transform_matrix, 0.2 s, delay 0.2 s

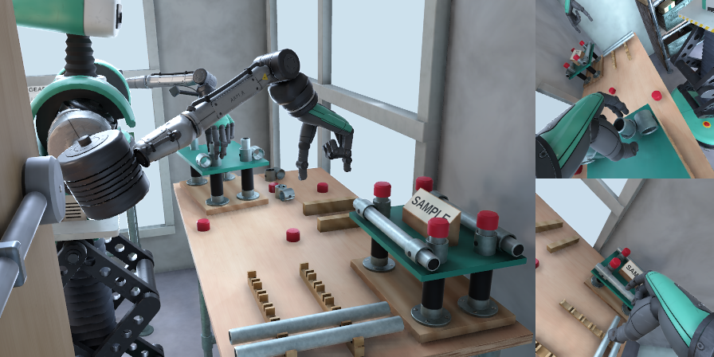R 458 -347 283, 0 0 -100, 99 16 0, 55, tips 15 -1 124, 15 94 126, 6 44 75, -10 40 67, -21 39 59. L 347 234 179, -4 1 -100, -19 98 2, 54, tips 15 -12 124, 24 -81 126, 7 -82 126, -10 -40 66, -21 -39 60. Base. Camera 115 -1186 566, 25 92 -32, 96 -27 -3
right matrix: -0.155 0.988 0.004 0.458 0.988 0.155 0.001 -0.347 0.000 0.004 -1.000 0.283; gripper: 0.055; thumb: 0.015 -0.001 0.124; index: 0.015 0.094 0.126; middle: 0.006 0.044 0.075; ring: -0.010 0.040 0.067; little: -0.021 0.039 0.059
left matrix: -0.981 -0.192 -0.038 0.347 -0.193 0.981 0.009 0.234 0.036 0.016 -0.999 0.179; gripper: 0.054; thumb: 0.015 -0.012 0.124; index: 0.024 -0.081 0.126; middle: 0.007 -0.082 0.126; ring: -0.010 -0.040 0.066; little: -0.021 -0.039 0.060
base: 0.000 0.000 0.000

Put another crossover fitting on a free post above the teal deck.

right matrix: -0.155 0.988 0.004 0.458 0.988 0.155 0.001 -0.347 0.001 0.005 -1.000 0.283; thumb: 0.015 0.000 0.125
left matrix: -0.981 -0.192 -0.039 0.346 -0.192 0.981 0.009 0.234 0.037 0.017 -0.999 0.233; thumb: 0.015 -0.013 0.124; middle: 0.007 -0.081 0.126
